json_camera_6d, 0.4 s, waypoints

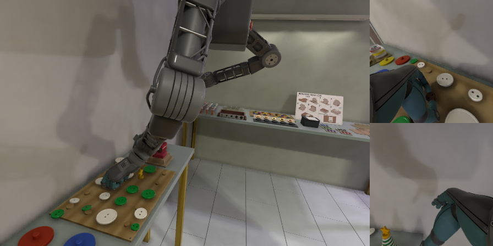R -44 -145 1164, -49 85 -17, -84 -42 34, 96, tips 15 -12 123, 21 106 124, 4 106 125, -13 107 122. L -271 242 755, -29 80 52, 72 -17 67, 10, tips 17 -30 107, 18 -64 108, 6 -44 74, -10 -40 66. Base. Camera 479, 7 -95 -30
{"right": {"position": [-0.044, -0.145, 1.164], "rotation": [-0.220, -0.314, -0.924, -0.842, -0.418, 0.342], "gripper": 0.096, "thumb": [0.015, -0.012, 0.123], "index": [0.021, 0.106, 0.124], "middle": [0.004, 0.106, 0.125], "ring": [-0.013, 0.107, 0.122]}, "left": {"position": [-0.271, 0.242, 0.755], "rotation": [-0.625, -0.571, 0.533, 0.724, -0.166, 0.670], "gripper": 0.010, "thumb": [0.017, -0.030, 0.107], "index": [0.018, -0.064, 0.108], "middle": [0.006, -0.044, 0.074], "ring": [-0.010, -0.040, 0.066]}, "base": [0.000, 0.000, 0.000]}

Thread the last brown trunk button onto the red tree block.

{"right": {"position": [-0.044, -0.145, 1.164], "rotation": [-0.220, -0.314, -0.924, -0.842, -0.417, 0.342], "gripper": 0.096, "thumb": [0.015, -0.012, 0.123], "index": [0.021, 0.106, 0.124], "middle": [0.004, 0.106, 0.125], "ring": [-0.013, 0.107, 0.122]}, "left": {"position": [-0.271, 0.242, 0.754], "rotation": [-0.625, -0.570, 0.533, 0.723, -0.166, 0.670], "gripper": 0.000, "thumb": [0.018, -0.037, 0.103], "index": [0.019, -0.057, 0.104], "middle": [0.006, -0.044, 0.071], "ring": [-0.010, -0.040, 0.063]}, "base": [0.000, 0.000, 0.000]}
